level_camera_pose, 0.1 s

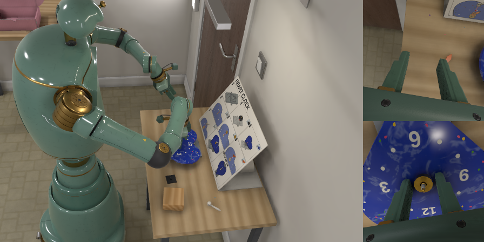R 72 1198 1114, 0 100 0, -18 0 98, 33. L 44 1132 1351, 54 84 3, 5 0 -100, 40. Base. Camera 1252, 5 69 72, 100 -7 0
R518799529500600500482500598033 L511783588554584503505500400040 B500500500

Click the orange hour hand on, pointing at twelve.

R518797528 L511784587554584501502500400040
